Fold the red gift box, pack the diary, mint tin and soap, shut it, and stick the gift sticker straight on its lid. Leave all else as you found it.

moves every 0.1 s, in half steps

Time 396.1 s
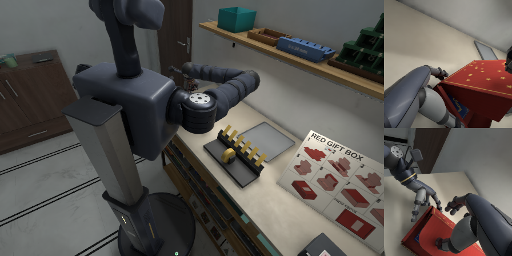C542 R500653492490599497530506595060t515510624i524584625m506584625r490541566l479539559e564593425 L496685508539542418420472448096t515512623i524394624m506393625r490460566l478460559e410637476

R488542473504500497500t500499500
R491540477515500494500
R491536479523500493500
R494520487518500495500t499500500
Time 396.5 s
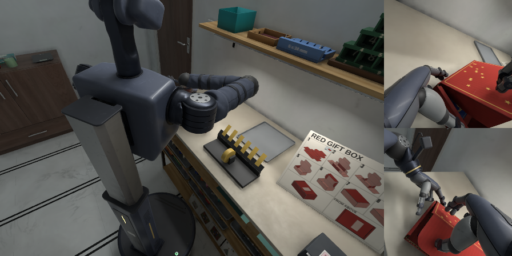C542 R498661488493600506530497595062t516508624i524584625m506584625r490541566l479539559e564599424 L496685508539542418420472448096t515512623i524394624m506393625r490460566l478460559e410637476

Rt499501500
R500502500
Rt499502500
hold
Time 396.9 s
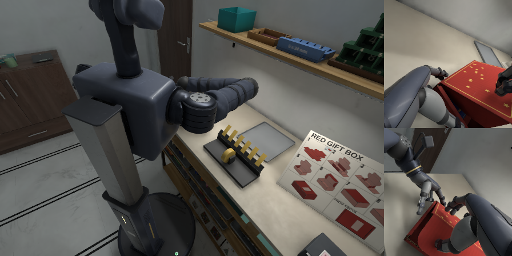C542 R497662487494599508530494595062t515508624i524584625m506584625r490541566l479539559e564601423 L496685507539542418420472448096t515512623i524394624m506393625r490460566l478460559e410637476

Rt499503500
hold
hold
Rt498503500
Rt498504500
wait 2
Rt499504500
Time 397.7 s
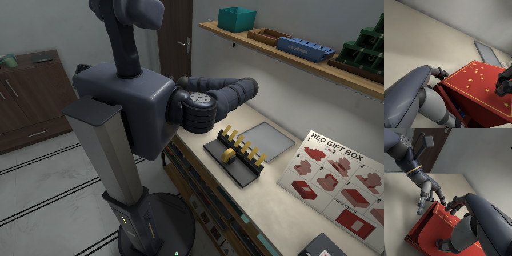C542 R497662487494599508530494595061t515509624i524584625m506584625r490541566l479539559e564600423 L496685507539542418420472448096t515512623i524394624m506393625r490460566l478460559e410637476

hold
hold
hold
hold
Rt500503500
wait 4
R497502490506500497500e500500500
R493500479512500496500e498502500
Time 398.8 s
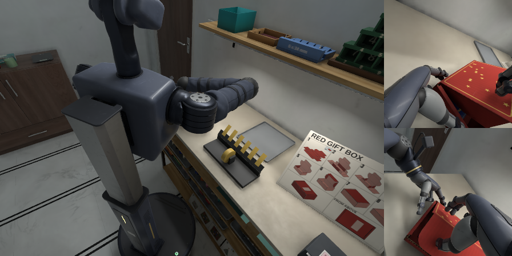C542 R497662486495599510530492595059t515511624i524584625m506584625r490541566l479539559e564600423 L496685508539542418420472448096t515512623i524394624m506393625r490460566l478460559e410637476

R488500473514500496500t500502500e498506500
R488500475518500495500e496510501
R491512479531500491500t501499500
R494524485542500486500
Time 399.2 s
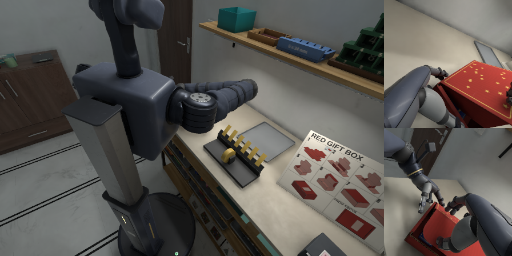C542 R495661482498598521530481593057t515512624i524584625m506584625r490541566l479539559e564603423 L496685508538542418420472448096t515512623i524394624m506393625r490460566l478460559e411637476

R497530490550500484500t500498500
R499528494548500485500e478550501
R500518498531500491500t500499500e484528502
hold
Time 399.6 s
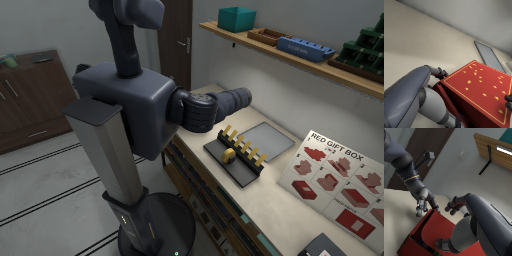C542 R495667481508585552526448581060t515509624i524584625m506584625r490541566l479539559e560612423 L496685508539542418420472448096t515512623i524393624m506393625r490460566l478460559e410637476

hold
Li500501501
hold
Rt500502500
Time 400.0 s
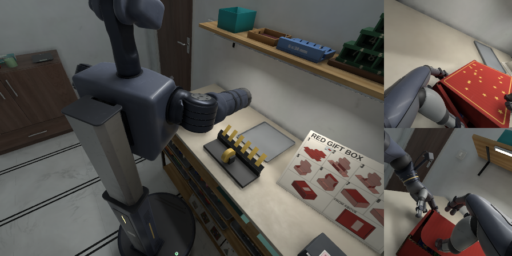C542 R495667481508584553526447581061t515508624i524584625m506584625r490541566l479539559e560612423 L496685508539542418420472448096t515512623i524393624m506393625r490460566l478460559e411637476

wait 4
Rt499503500
Li500502501
hold
hold
R502504500510502497500t499503501
R502506502517502493500
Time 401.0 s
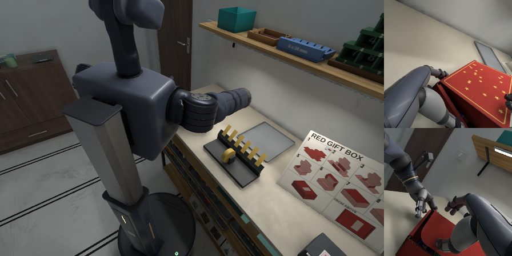C542 R495667482508584553526446580061t515508624i524584625m506584625r490541566l479539559e560613423 L496685508539542418420472448096t515512623i524394624m506393625r490460566l478460559e411637476

R503508506510502497500t499503500
R506508511498500500500
R506510515490500503500
R509508517488500504500t500503500
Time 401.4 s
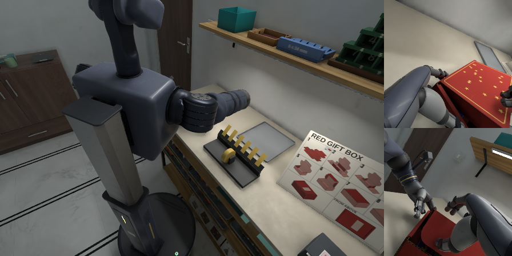C542 R496668483510583556526444579061t515509625i524584625m506584625r490541566l479539559e559614423 L496685508539542418420472448096t515512623i524394624m506393625r490460566l478460559e411637476

R509508517488500504500t500504500
R509506517488500504500e507482503 Li501502500
R506504513492500503500e503486504
hold
